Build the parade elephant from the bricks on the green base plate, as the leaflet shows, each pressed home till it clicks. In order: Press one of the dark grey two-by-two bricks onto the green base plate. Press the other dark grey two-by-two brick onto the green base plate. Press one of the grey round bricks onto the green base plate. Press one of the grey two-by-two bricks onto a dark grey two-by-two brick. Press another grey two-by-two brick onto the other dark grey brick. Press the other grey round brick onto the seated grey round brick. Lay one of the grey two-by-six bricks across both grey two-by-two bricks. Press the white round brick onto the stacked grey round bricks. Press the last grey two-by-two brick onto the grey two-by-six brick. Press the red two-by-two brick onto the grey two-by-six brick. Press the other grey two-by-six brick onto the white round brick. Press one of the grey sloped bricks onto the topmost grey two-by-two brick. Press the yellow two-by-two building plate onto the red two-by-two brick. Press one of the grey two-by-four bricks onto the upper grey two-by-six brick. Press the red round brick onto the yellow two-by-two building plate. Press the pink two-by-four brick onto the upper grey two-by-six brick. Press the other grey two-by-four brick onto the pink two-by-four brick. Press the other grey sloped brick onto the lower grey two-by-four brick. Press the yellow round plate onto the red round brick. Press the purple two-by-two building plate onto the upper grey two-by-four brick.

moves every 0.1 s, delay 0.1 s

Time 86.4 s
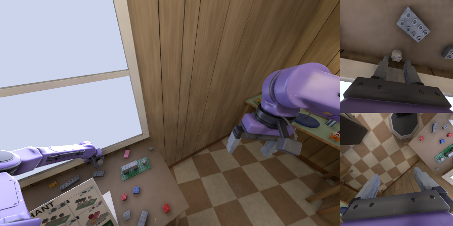C538 R560580303500600500401500512094e619538244 L374689356483595526416500446042e381576284

hold
hold
L500505500500503500500
L501510499500505500500
L501514499
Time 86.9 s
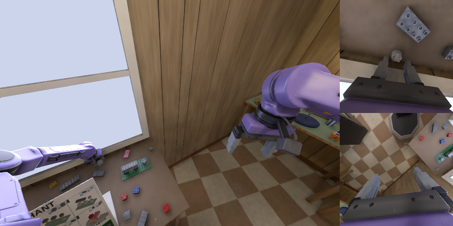C538 R560580303500600500401500512094e619538244 L374690356484595527415500448042e381576285

L501515499
L501515500500501500500
L500514500
L500510500
L500505500500500500477
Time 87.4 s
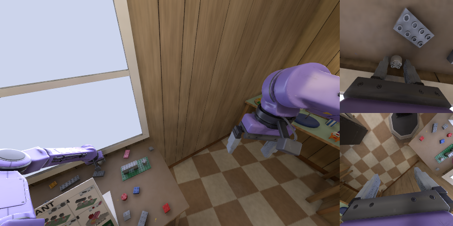C538 R560580303500600500401500512094e619538244 L375696356484595527413500450042e384579288

hold
hold
hold
L501497500
L503484500
L509469500e488484484
